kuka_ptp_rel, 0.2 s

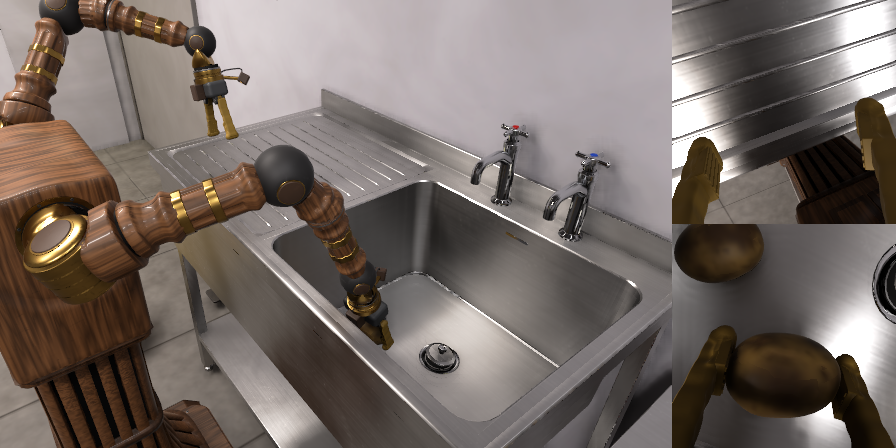R joints 112 18 2 88 10 -8 -37, 542 -327 74, 29 8 -95, 18 -98 -3, 69. L joints 147 30 38 99 -32 -64 35, 459 159 407, 0 -26 -97, 0 -97 26, 99. Torso joints 299. Camera -10 -939 889, 50 68 -54, 80 -60 0

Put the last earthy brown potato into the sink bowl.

R: PTP_REL {A1 -3.53, A2 -1.64, A3 -0.87, A4 -3.27, A5 1.41, A6 -0.21, A7 2.55}
R: GRIP(59.8)
